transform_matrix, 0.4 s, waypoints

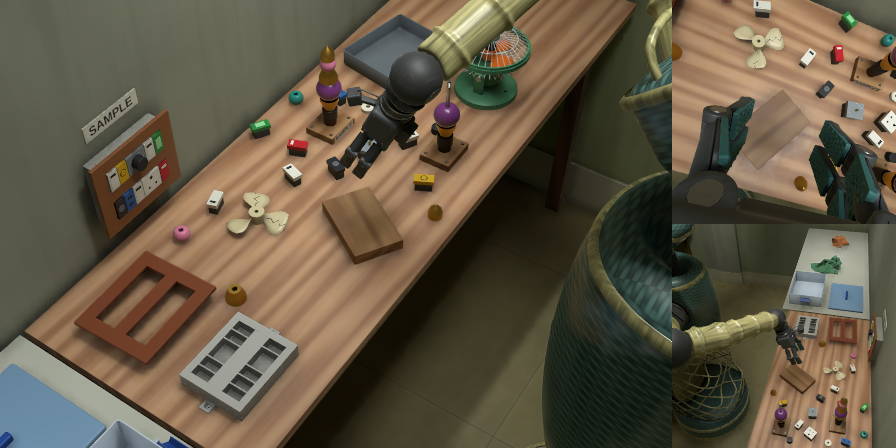R 664 -136 204, 42 2 -91, 8 -100 1, 72. Camera -86 901 1396, 42 -53 -73, -80 -60 -3
matrix: 0.903 0.078 0.423 0.664 0.076 -0.997 0.022 -0.136 0.423 0.012 -0.906 0.204; gripper: 0.072

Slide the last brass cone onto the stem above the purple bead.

matrix: 0.840 0.364 0.402 0.703 0.330 -0.931 0.153 0.001 0.430 0.004 -0.903 0.170
